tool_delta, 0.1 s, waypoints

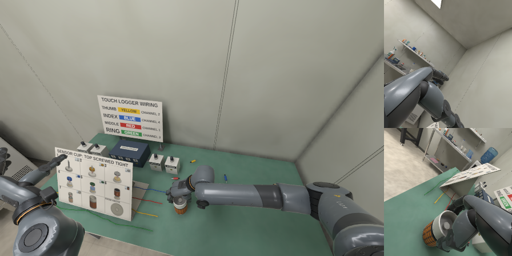R -56 677 277, 1 100 0, -99 1 12, 58, tips 17 9 124, 27 83 125, 6 84 124, -13 42 57. L -433 308 240, -25 3 97, 90 38 22, 96, tips 17 13 122, 29 -106 123, 6 -107 125, -18 -107 121. Base. Camera 777, 0 65 76, 100 0 0

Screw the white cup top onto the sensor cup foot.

R500500501500500554485t501520498i499491499m500490498r500501499 L500500500500500500500 B501500500
